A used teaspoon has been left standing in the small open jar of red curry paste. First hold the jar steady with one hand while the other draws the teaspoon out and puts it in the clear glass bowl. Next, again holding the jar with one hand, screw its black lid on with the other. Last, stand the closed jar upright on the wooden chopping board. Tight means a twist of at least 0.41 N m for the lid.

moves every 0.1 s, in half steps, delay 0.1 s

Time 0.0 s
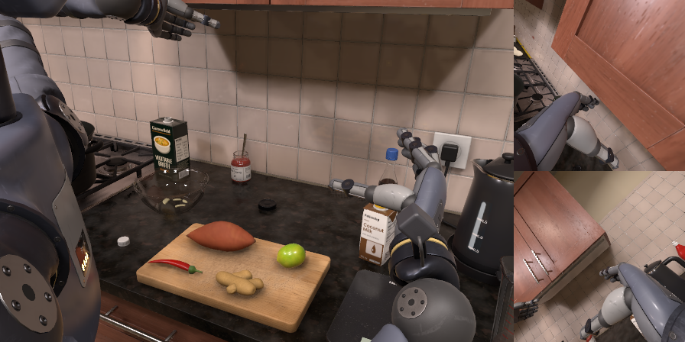C523 R540550384451490587581459541096t515488623i521606624m504606625r487607622l472604602e497620297 L473514483580534549552500415096t515512623i521394624m504394625r487393622l472396602e376504469

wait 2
L502506502496500498500
L504514504490500494500e496502500
L506522506481502489500e490504496
L506530506473502485500e488508497
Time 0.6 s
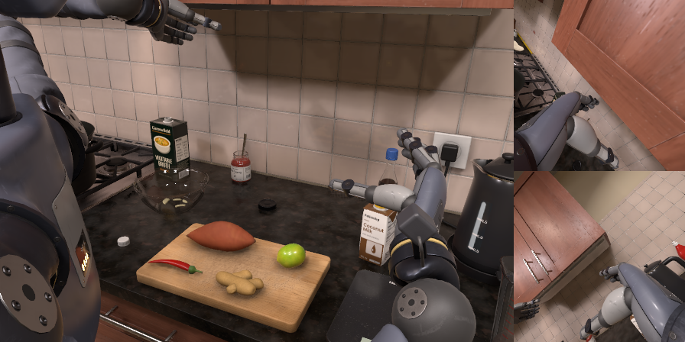C523 R541550384451490587581459541096t515488623i521606624m504606625r487607622l472604602e497620297 L474516484581535547552493415096t515512623i521394624m504394625r487393622l472396602e376504469

L506540506467500482500e488510499
L508548506459498476500e486512499
L512554503451496470500e484514499
L512558501442492467500e482516497
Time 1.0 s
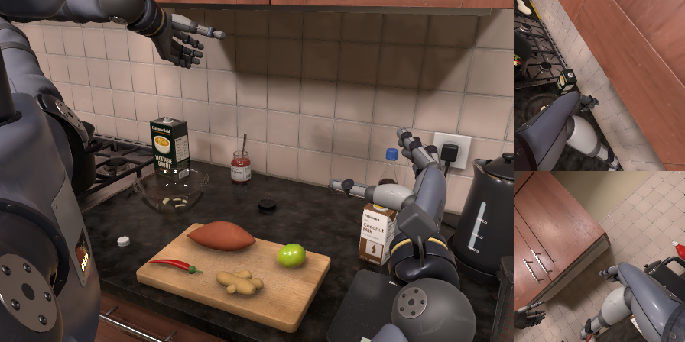C523 R541550384451490587581459541096t515488623i521606624m504606625r487607622l472604602e497620297 L476525484587532537548461421096t515512623i521394624m504394625r487393622l472396602e373506468

L510562500434488463500e478520497
L510562496426484458500e476524497
L512558491418478454500e476526499
L512554489412472452500e476528499
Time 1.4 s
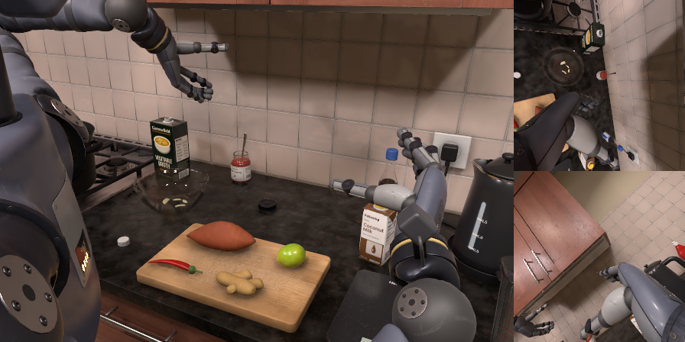C523 R541550384451490587581459541096t515488623i521606624m504606625r487607622l472604602e498620297 L479539484592522532535415460096t515512623i521394624m504394625r487393622l472396602e369511468

L514550489405466449500e476530499
L514542489397460449500e476532499
L514532491391456449500e478536499
L514524497389452447500e478538499
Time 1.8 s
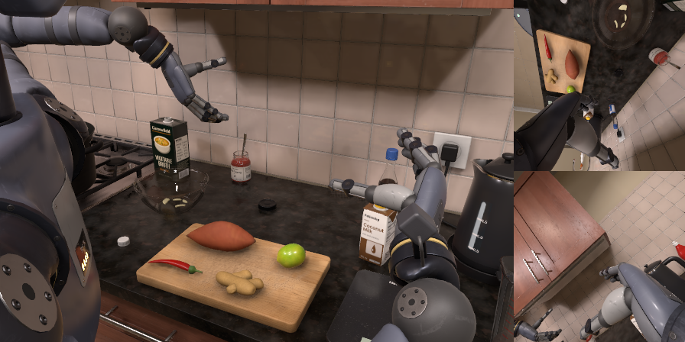C523 R541550384451490587581459541096t515488623i521606624m504606625r487607622l472604602e497620297 L482549482588516545498407537096t515512623i521394624m504394625r487393622l472396602e363517468

L512516505385448449500e478538499
L511512515383448450500e480538499
L507508528384446452500e482542501
L502506540384446452500e484544501
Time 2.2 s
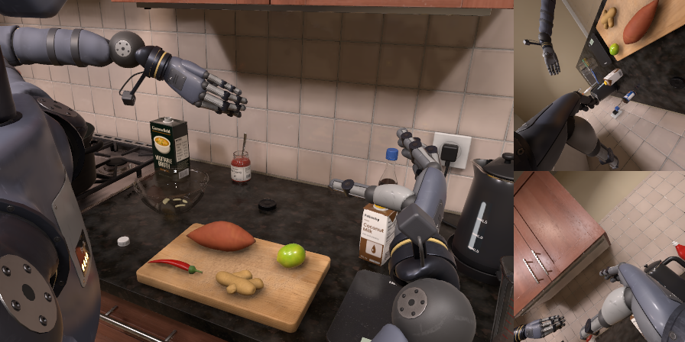C523 R541550384451490587581459541096t515488623i521606624m504606625r487607622l472604602e497620297 L484553485575531558446477581096t515512623i521394624m504394625r487393622l472396602e359525467

L498510550386448451500e484542501
L491516559390448453500
L483524563394448455500
L477532565402450457500e492536498
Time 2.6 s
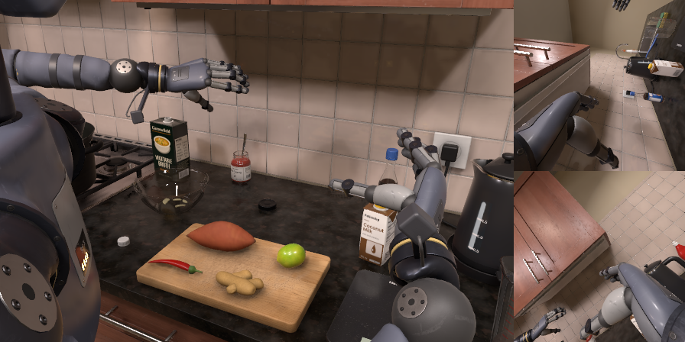C523 R541550384451490587581459541096t515488623i521606624m504606625r487607622l472604602e497620297 L483557496568555549427559535096t515512623i521394624m504394625r487393622l472396602e355535468

L473538567410452458500e492526498
L469544564418454460500
L467550558426456466500
L466554550434458469500
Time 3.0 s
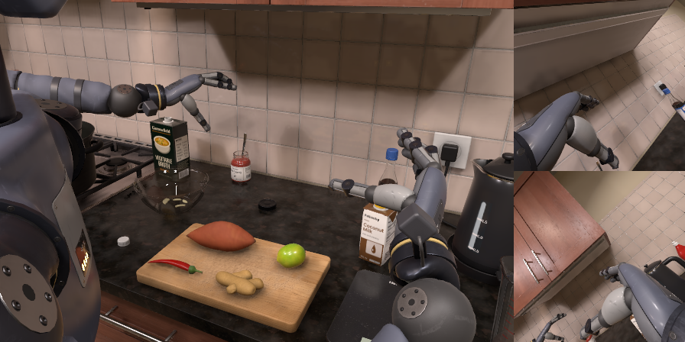C523 R541550384451490587581459541096t515488623i521606624m504606625r487607622l472604602e498620297 L477566510572561533451578462096t515512623i521394624m504394625r487393622l472396602e353543468

L466554542445462473500e496514500
L468550534453468478500e500512500
L471544525461472482500e500512500
L477536519471476485500
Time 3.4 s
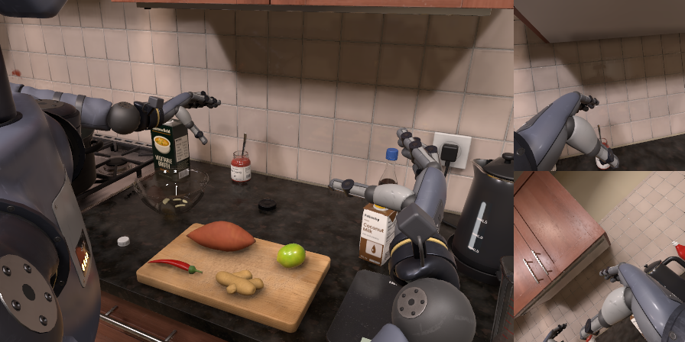C523 R541550384451490587581459541096t515488623i521606624m504606625r487607622l472604602e498620297 L470578519576559528481560422096t515512623i521394624m504394625r487393622l472396602e353548467

L483526513482484491500
L490516506488490497500
L496508502
hold
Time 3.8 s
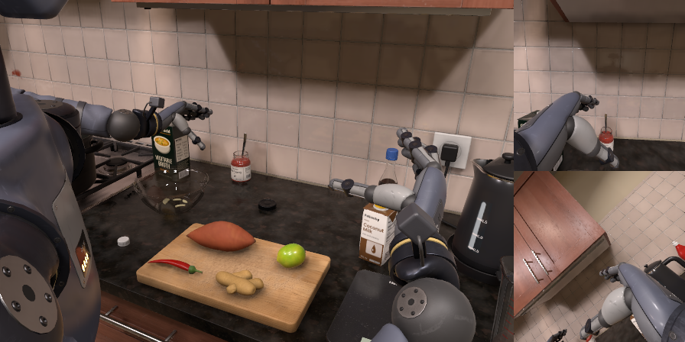C523 R540550384451490587581459541096t515488623i521606624m504606625r487607622l472604602e498621297 L467583521576558528494550413096t515512623i521394624m504394625r487393622l472396602e353550467

L500500500500500500500
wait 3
Li501500500r500513502l500503502
Li502500500m501500500r501546492l502524507
Li502500500m502500500r502561468l506556494
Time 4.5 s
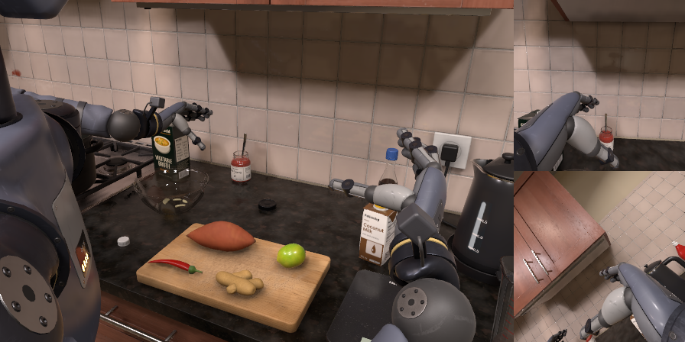C523 R541550384451490587581459541096t515488623i521606624m504606625r487607622l472604602e498621297 L467583521576558528494550413096t515512623i522395624m504394625r488401623l472398603e353550468

Lm502500500r502549450l507561465
Lr502522458l504538454
Lr501505479l501509465
Ll500500488
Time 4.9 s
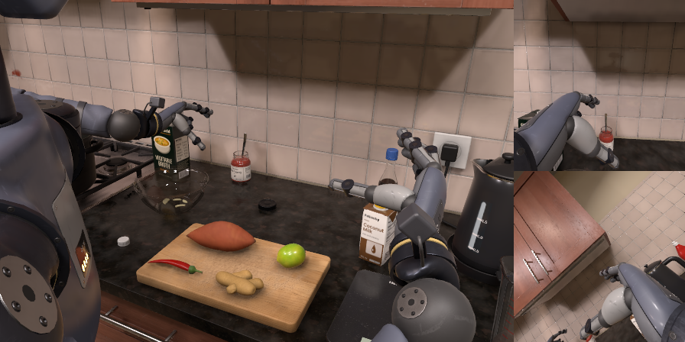C523 R541550384451490587581459541096t515488623i521606624m504606625r487607622l472604602e498621297 L467583521576558528494550413096t515512623i523394624m506394625r490461573l478463569e353550468

Lr500500495l501499495
Lr500499495
Ri501500500r500487501l500497502
Ri502500500m501500500r500460494l502476507
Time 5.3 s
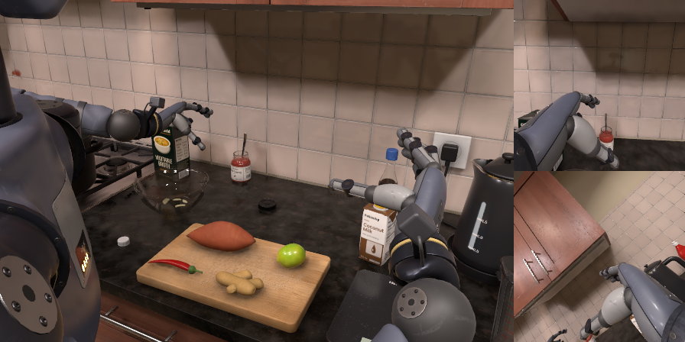C523 R541550384451490587581459541096t515488623i521606624m504606625r487606622l472604602e498621297 L467583521576558528494550413096t515512623i523394624m506394625r490460567l479461560e353550468

Ri502500500m502500500r502439468l506444494
Rm502500500r503449451l507439465
Rr502475457l504462454
Rr501495478l501491465
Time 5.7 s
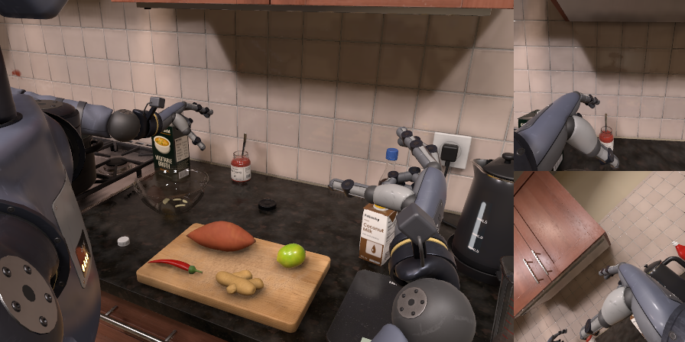C523 R541550384451490587581459541096t515488623i523606624m506606625r490541583l478540584e498621297 L467583521576558528494550413096t515512623i523394624m506394625r490460566l479461560e353550468

Rl500500488
Rr500500495l501501495 Lt500498501i501503501m500502500
Rr500501495 L502506506498498500500t500490501i501513501m500510500
Rr500500498 L507514516492496500500t500489501i500513501m500512500
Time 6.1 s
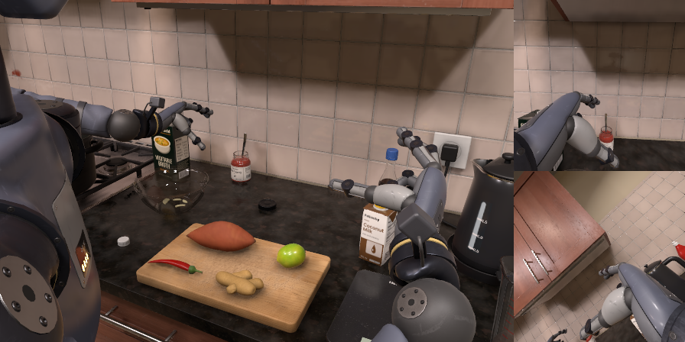C523 R540550384451490587581459541096t515488623i523606624m506606625r490539569l479538561e498621297 L467583521576558528494550413096t515511623i524396625m506395625r490460566l479461560e353550468

Rr500501499 L513526529486494501500t500493501i500505500m500511500
Rr500500499 L518538541480490501500t500495500i500502500m500505500
L523550553472486501500t500495501i500502500l500500499
L527560563468484502500t499500500i500500499
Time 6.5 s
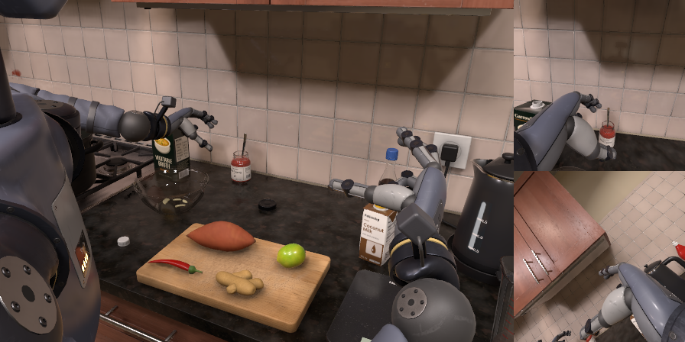C523 R540550384451490587581459541096t515488623i523606624m506606625r490540566l479539560e498621297 L470590529574562525500538407078t515500625i524407626m506407625r490460566l479461560e358550473

L529566571464482502500t500496500i500501500m500503500
L532570575462482502500t500487500i500505500m500508499r500499498l500499498
L535572566466484502500t500501500i500501500m501500500r500499500l500500501
L539572556474486501500t500504499i500499500m500497500r500500501l500500501
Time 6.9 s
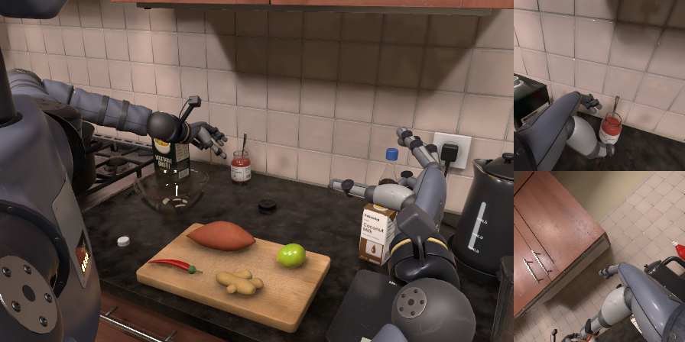C523 R541550384451490587581459541096t515488623i523606624m506606625r490540566l479539560e498621297 L477605544571569516512511401065t515492625i524410625m506412625r490460565l479461558e372550485

L540566540484490501500t500507499
L539558522492494500500
L531544511
L522530505
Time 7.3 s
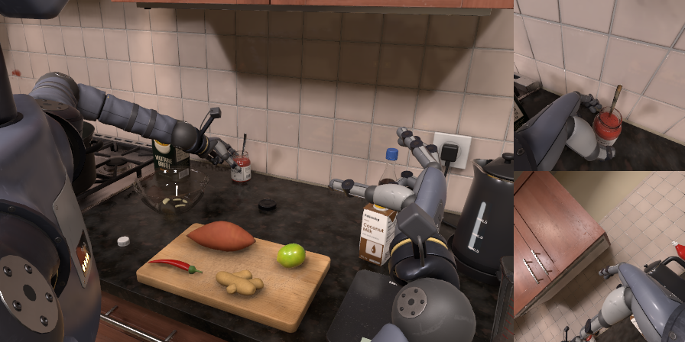C523 R541550384451490587581459541096t515488623i523606624m506606625r490540566l479539560e498621297 L486620552570570513518500402075t515499624i524408625m506408625r490460566l479461560e388553493

L512514501
L504504500
hold
L500500498
Rt500502501i500497501m500498500 Lt500497500i500502500m500502500
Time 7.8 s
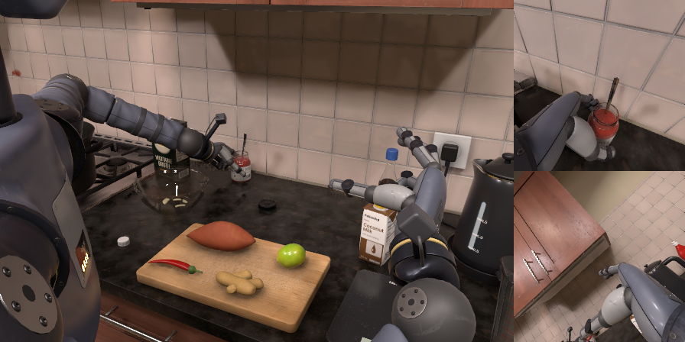C523 R540550384451490587581459541096t515488623i523606624m506606625r490540566l479539560e498621297 L488623552570570513518500402076t515499624i524408625m506408625r490460566l479461560e392554494

Rt500510501i500487501m500490500 Lt500494500i500505500m500505500
Rt500511501m500488500 Lt500494500
Rt500507501i501496500m500489500 Lt500494500i500505500m500505500
Rt500505500i501498500m500495500 Lt500495500i500505500m500505500
Rt500505501i500497500l500500499 Lt500495500i500505500m500505500
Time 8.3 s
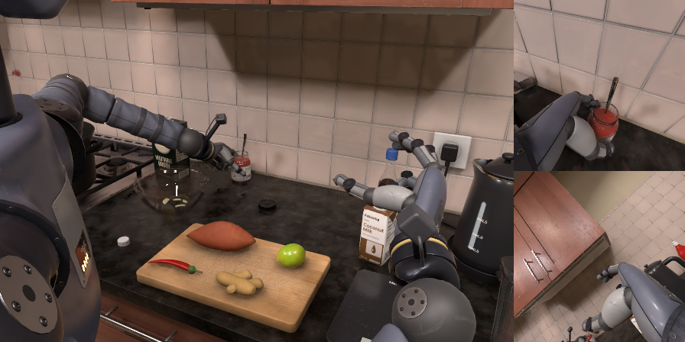C523 R541550384451490587581459541081t515498624i523594626m506595625r490540566l479539560e498621297 L488623552570570513518500402064t515493624i524413625m506413625r490460566l479461560e392554494

Rt499500500i500500499m500499500 Lt500495500i500505500m500505500
Rt500504500i500499500m500497500 Lt500496500i500505500m500505500
Rt500513500i500495501m500492500r500501498l500501498 Lt500501500i500501500m501500500
Rt500499500i500499500m501500500r500501500l500500501 Lt500491500i500503500m500503500r500500499l500500499
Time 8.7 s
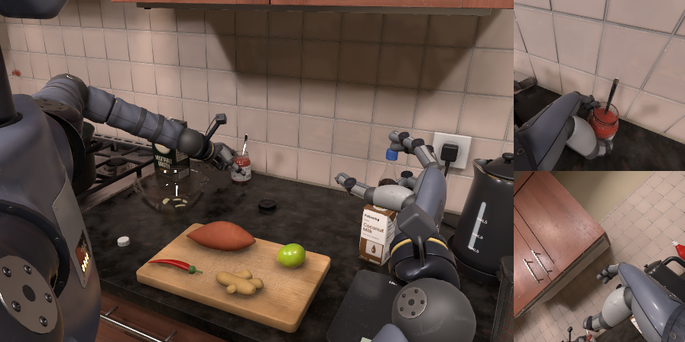C523 R541550384451490587581459541077t515501625i524593625m506592625r490540566l479539559e498621297 L488623552570570513518500402055t515489624i524418625m506418625r490460566l479461560e392554494

Rt500496500m500503500r500500501l500500501 Lt501479497i499509499m500508498r500500497l501500497
Rt500493499 Lt502468494i499514498m499514497
Li499515498m500515497r500500497
Lt502469493i499517497m500516496r500500497l501500498
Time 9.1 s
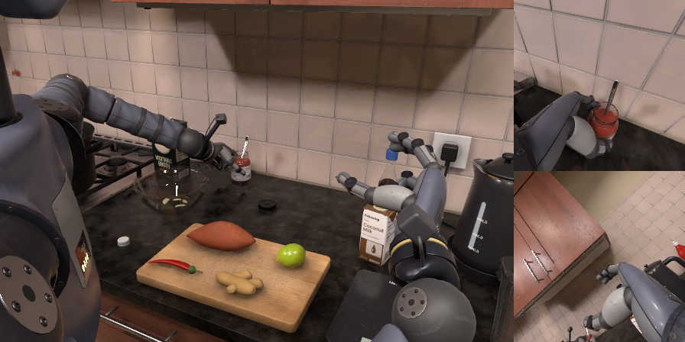C523 R541550384451490587581459541075t515502625i524592625m506592625r490540566l478539560e498621297 L488623552570570513518500402052t515486624i524419625m506419625r490460564l479461557e392554494

Lr500500497l501500498
R498504506498500500500 L500490500r500500497l500500498
R497510514494500500500 L500476498r500500497l500500498
R495518526490498498500 L505460486500504500500
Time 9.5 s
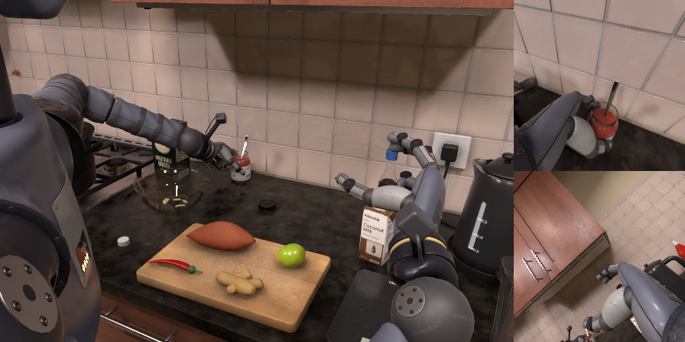C523 R540551386451491587581459542076t515501624i524592625m506592625r490540566l478539560e498621297 L488622552570571513518500402052t514486624i524420625m507419625r490460560l479461555e392554494

R494528538488498499500 L513452469498510500500t505469493i498516498r500499497l500499498
R490536551484498499500 L523460445498518500500
R489544563478496499500 L534478422500524500500
R489550573476496499500 L542490410498528500500r499499499l500499499
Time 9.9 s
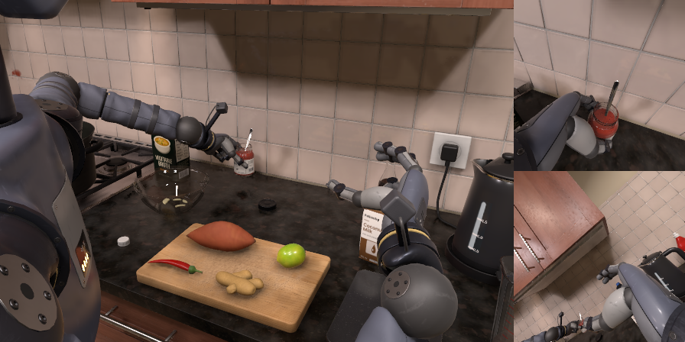C523 R539558395449501586580463548076t515501624i524592625m506592625r490540566l478539560e500619299 L492614543570571505508499400052t515486625i524420625m507419625r490459557l479460552e388553493

R490554579474496499500 L544494406498530502500
R488554579472496497500 L543494404498530502500
R486552579472496497500e520484541 L543494402498530500500r500499499l500499499
R486552579474496497500 L543494402498530500500
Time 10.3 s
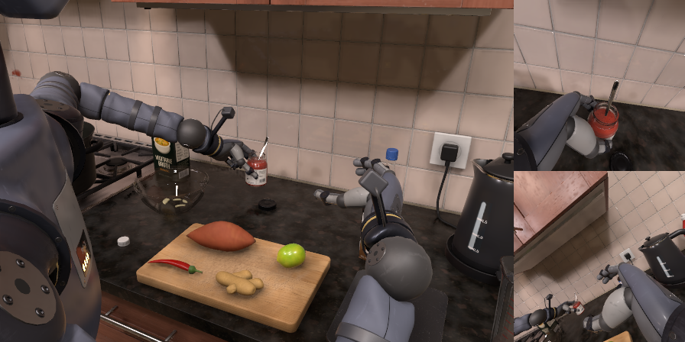C523 R536571413446519582578473557076t515501624i524592625m506592625r490540566l478539560e505616304 L501613521569572489486498401052t515486625i524420625m507419625r490459557l478459552e389552493

R486554579472496497500e530470537 L543494404498530500500
R488554579472496497500e541458530 L545496404498532500500
R488552579474498497500e547448530 L545496402500532500500
R488552577474498499500e546444536 L543498402500532498500
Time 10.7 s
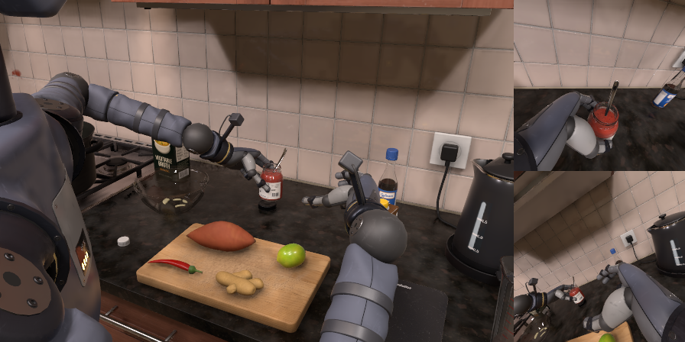C523 R533584431443536574575485564076t515501624i524592625m506592625r490540566l478539560e511610313 L511612499564572472463497407052t515486625i524420625m506419625r490458556l478458551e394553495

R489550573476498499500e528456551 L543502404500534498500
R491544565478498497500 L540506406502534498500
R491536555482498499500 L538510414502532496500
R494526538486498499500 L527522435502524496500e542510506
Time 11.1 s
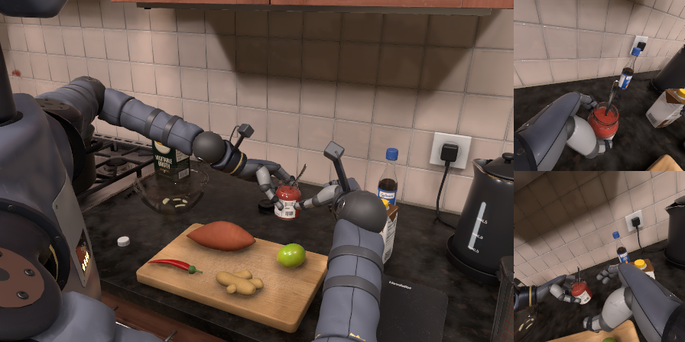C523 R531595446442549565574496568076t515501624i524592625m506592625r490540566l478539560e518600324 L520613477556571458441499419052t515486625i524420625m506419625r490458556l478458551e403556497

R495516526490498498500 L514538463502514498500e530506505
R497508514 L505538486
L500532496500502500500
L498516498
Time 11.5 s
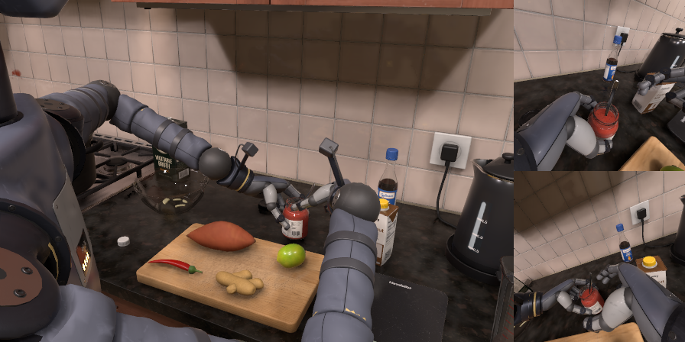C523 R530599451442553562573500569076t515501624i524592625m506592625r490540566l478539560e518597331 L523621470553571453434500425052t515486625i524420625m506419625r490458556l478458551e410558498

L498504500
R500500498
hold
Rt500502500i500498500m500498500 L500500498t504472494i499515498m499514497r500499500
Lt502487498i500507499m499506499
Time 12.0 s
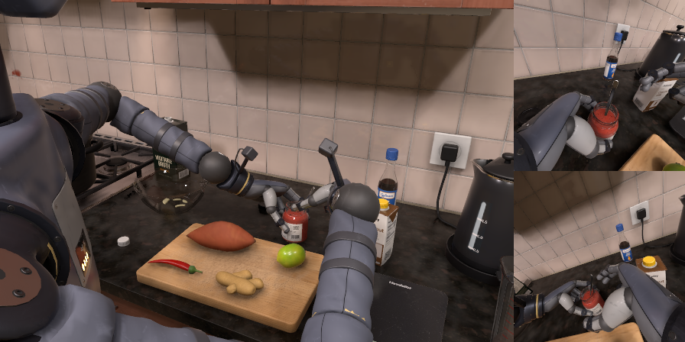C523 R530599451442553562573500569076t515501624i524592625m506592625r490540566l478539560e518597331 L523623470553571453433500425052t515486625i524420625m506419625r490458556l478458551e411559498

Lt499500500i500499500m500499500r500501500
Lt499501500i500498500m501498500r500501500
Lt500502500i500497500m501497500
Lt500503500i500496500m500496500
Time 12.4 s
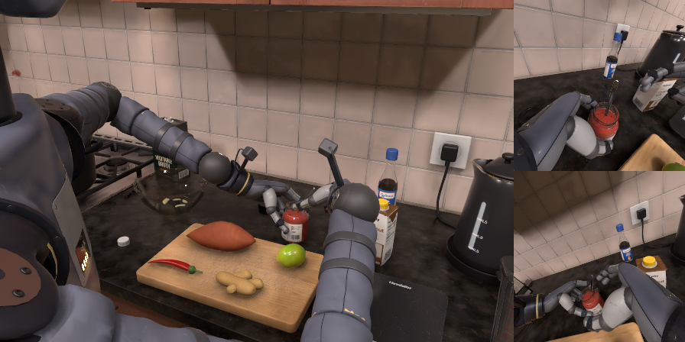C523 R530599451442553562573500569073t515503624i524590625m506591625r490540566l478539560e518597331 L523623469553571453433500425056t515489625i524418625m506418625r490458556l478458551e411559498

Lt500507500i500494500m500494500r500501502l500501501
Lt500505500i500496500m500496500r500501506l501502505
Lm500499500r500501505l500501504
R500508496500502500500 L498490502l501502504
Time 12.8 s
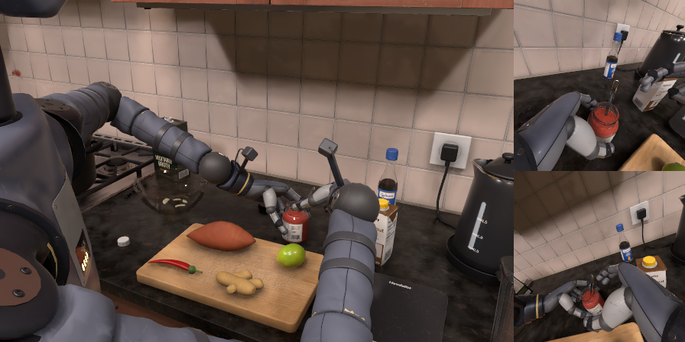C523 R530599451442553562573500569073t515503624i524590625m506591625r490540566l478539560e518597331 L523623469553571453433500425067t515494625i524412625m507412625r490459558l478459552e411559498

R500518492502506500500 L496476504t500499500r500500502l501502503
R502534492504510500500 L494458504r500500502l501501503
R502548494506510500500 L494442506500498502500r500500502
R501552518502504500500 L505432518501492514500r500500502
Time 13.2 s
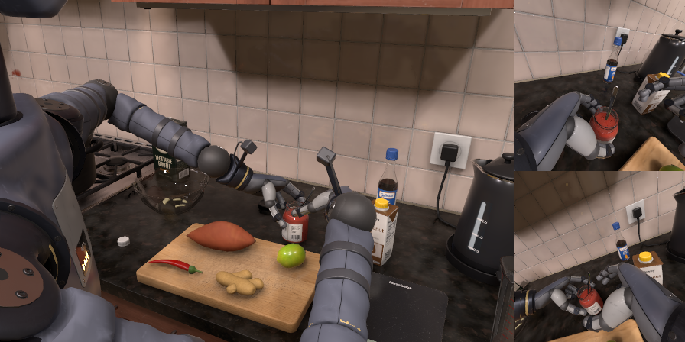C523 R530603450445552565576499565073t515503624i524590625m506591625r490540566l478539560e516601328 L522618470553571453433500425066t515494625i524412625m507413625r490460563l479462557e408557498

R500548550498494500500 L519428527499486528500r500500502l500500502
R495544566496490500500e499470562 L530438531492492534500r500500502
R489546561496492500500e503466554 L536456530478500533500
R482540547e498474542 L529474521465512522500
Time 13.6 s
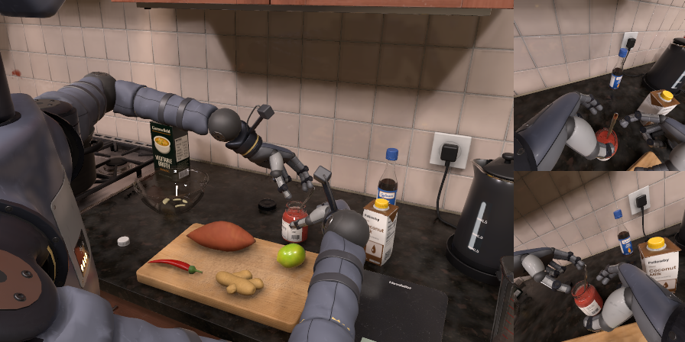C523 R530614459443552563574499567073t515503624i524590625m506591625r490540566l478539560e514600336 L525603476543578455440488421066t515494625i524412625m507413625r490460565l479461559e412553498

R478536533e495484530 L516492505456524506500
R477530523e495492522 L506506500452530494500
R481524517498500500500e493496516 L502514500451530488500
R491516512e495498512 L506516496457526486500
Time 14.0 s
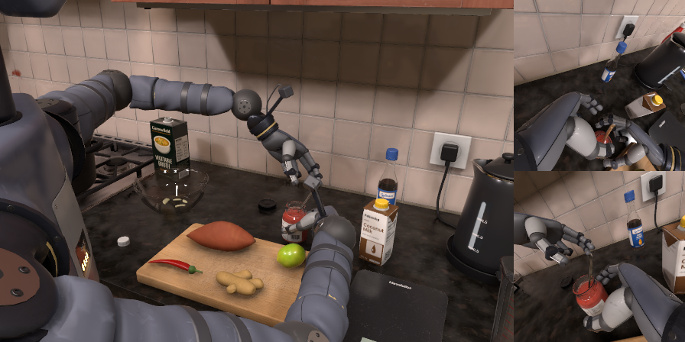C523 R525622467442553562573500568073t515503624i524590625m506591625r490540566l478539560e513596343 L529600477528563428431461439066t515494625i524412625m507413625r490460566l479461560e418553498

R496506504500500500500e500498504 L507520486465522488500
L505520478476516493500
R502498498 L505516474488508497500
L503512478
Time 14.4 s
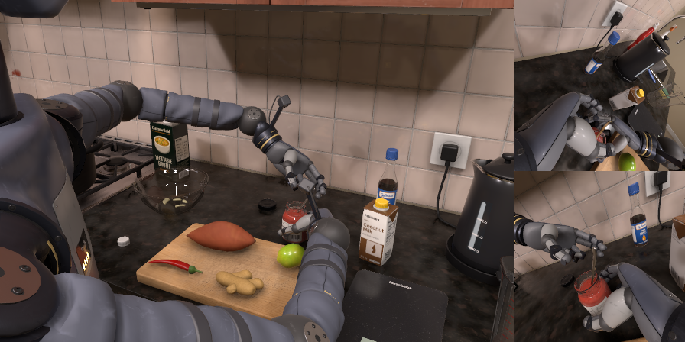C523 R524624469442553562573500568073t515503624i524590625m506591625r490540566l478539560e513596345 L530603475518539410419453464066t515494625i524412625m507413625r490460566l479461560e423559498

hold
hold
hold
R500500496t500505500i500495500m500495500 L500500494t500492500i500509500m500508500
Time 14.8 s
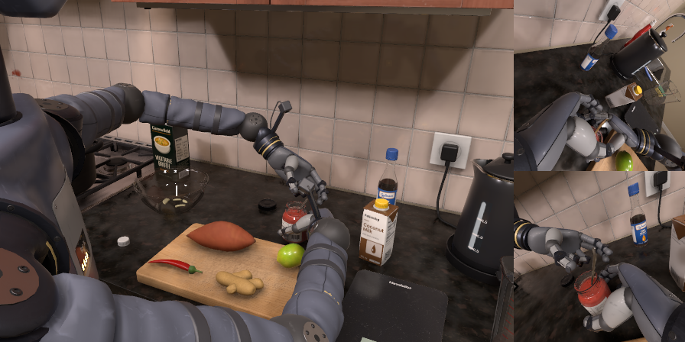C523 R524624469442553562573500569073t515503624i524590625m506591625r490540566l478539560e513595345 L530605472517538409419453465066t515494625i524412625m507413625r490460566l479461560e424560498

R498500494 L500500490t500489500i500512500m500512500
Rt500503500i500498500m500499500e508494494 L500500492t500489500i500512500m500512500
R500498498t500509500i500496500m500497499r500500498l501500499 Lt500490500i500512500m500512500
Rt500501500i500499500m500499500r500500499l501500500 Lt500490500i500505500m500505500
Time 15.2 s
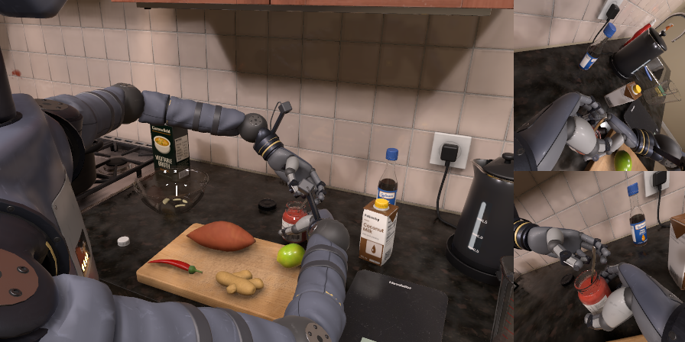C523 R524624468442553562573500569064t515507624i524586625m506587625r490540566l478539560e513595344 L530605470517538409419453465043t515483625i524425625m507425625r490460566l479461560e424560498

Rr500501500 Lt500492500i500505500m500505500
Rr500500501 Lt500496500i500503500m500503500
Lm500502500
Rt500505500i500495500m500496500 Lt500497500i500503500m500503500
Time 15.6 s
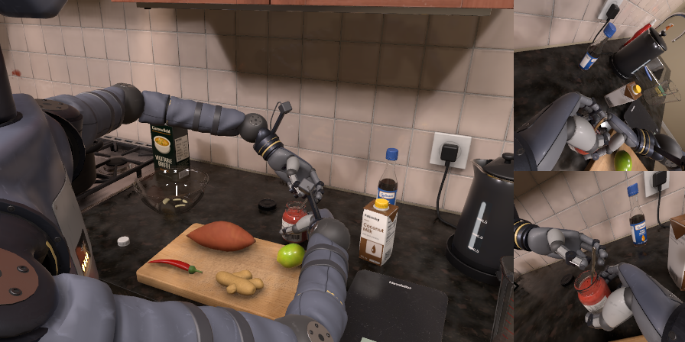C523 R524624468442553562573500569062t515509624i524585625m506586625r490540566l479539560e514595344 L530605470517538409419453465028t515475625i524431625m507431625r490460566l479461560e423560498

Rt500506500m500495500 L500500504t500495500i500505500m500505500
Ri500499500m500495500 L498500506t500494500i500505500m500505500
Rt500500501i500499500m501500500 L498500504t500495500i500506500m500505500
Rt500507500i500497500m500498499r500500499l500500499 Lt500495500i500506500m500505500
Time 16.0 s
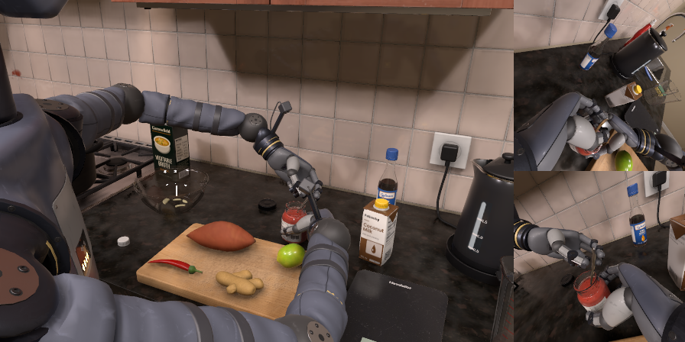C523 R524624468442553562573500569056t515512624i524582625m506582626r490540566l479539560e514595344 L530605471517538409419453465018t515470625i524437626m507436625r490460566l479461560e423560498

Rt501514499i499493500m500494499r500500497l500500497 Lt500495500i500506500m500505500
Rt501518497i499491499m500491498 Lt499495500i500506500m500505500
Rr500500497l501500497 Lt499494500i500506500m500505500
Rt501518497i499490499m500491498r500500497l501501497 Lt500494500i500506500m500505500
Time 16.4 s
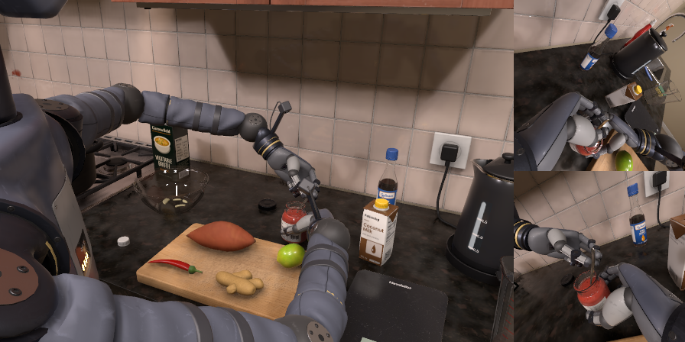C523 R524624468442553562573500569053t515514624i524581625m506582625r490540563l479539557e514595344 L530605471517538409419453465005t515464625i524444626m507442625r490460566l479461560e423560498

Rr500500497 Lt500494500i500505500m500505500
Rr500500497l500500498 Lt500496499i499503499m500501499
Rr500500497l500500498 Lt501490496i498505497m499503498r500500499l500499498
Lt502483493i497508496m499506496r500500497l501500497
